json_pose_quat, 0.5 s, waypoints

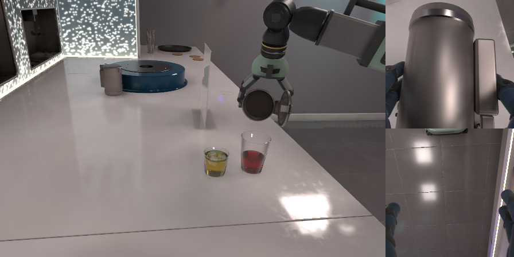R 568 16 304, 0 0 -100, 0 100 0, 126, tips 0 -75 146, 12 74 147, -12 74 147. L 368 554 182, 25 -9 -96, -40 -92 -2, 102, tips 0 59 146, 12 -60 147, -12 -60 147. Camera -341 867 427, 90 -15 -40, -14 -99 5
{"right": {"position": [0.568, 0.016, 0.304], "rotation": [0.000, 0.000, 1.000, -0.001], "gripper": 0.126, "thumb": [0.000, -0.075, 0.146], "index": [0.012, 0.074, 0.147], "middle": [-0.012, 0.074, 0.147]}, "left": {"position": [0.368, 0.554, 0.182], "rotation": [0.019, 0.970, -0.204, 0.133], "gripper": 0.102, "thumb": [0.000, 0.059, 0.146], "index": [0.012, -0.060, 0.147], "middle": [-0.012, -0.060, 0.147]}}

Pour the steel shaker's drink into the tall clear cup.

{"left": {"position": [0.376, 0.674, 0.190], "rotation": [-0.070, 0.947, -0.314, 0.003], "gripper": 0.088, "thumb": [0.000, 0.023, 0.144], "index": [0.012, -0.027, 0.147], "middle": [-0.012, -0.028, 0.147]}}
